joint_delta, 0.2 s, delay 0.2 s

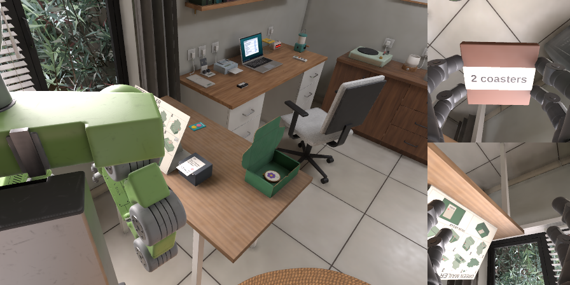R joints -21 -43 43 135 123 129 60, 384 -120 214, 54 0 -84, 0 100 0, 116, tips 19 -66 147, 18 66 147, -18 66 147, -18 -66 147. L joints -15 -36 75 78 112 156 23, 411 134 131, 1 0 -100, 25 97 0, 75, tips 19 46 147, 18 -45 147, -18 -45 147, -18 46 147. Torso joints 718. Base. Camera -442 -169 953, 74 -30 -60, -32 -94 7

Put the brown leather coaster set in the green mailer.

R510505493499511493499499t500500500i500500500m500500500r500500500 L498509497492499500502485t500487499i500521498m500515499r500484499 B409443547
